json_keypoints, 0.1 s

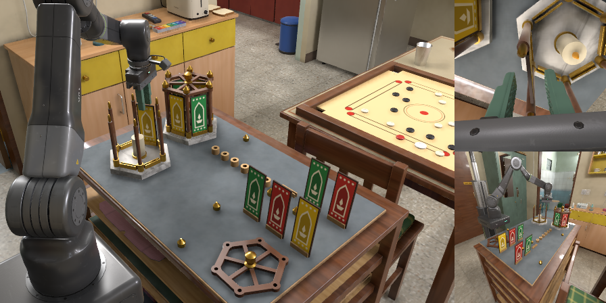R 521 372 184, 1 1 -100, -87 -49 -1, 32. Base. Camera -136 -717 830, 57 61 -55, 74 -68 0
{"arm": {"points": [519.6, 370.9, 303.6, 543.5, 384.4, 184.0, 498.6, 358.9, 183.2]}, "base": [0.0, 0.0, 0.000]}

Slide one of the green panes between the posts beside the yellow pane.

{"arm": {"points": [520.4, 359.2, 345.6, 549.0, 374.3, 226.0, 494.6, 345.2, 225.2]}, "base": [0.0, 0.2, 0.000]}
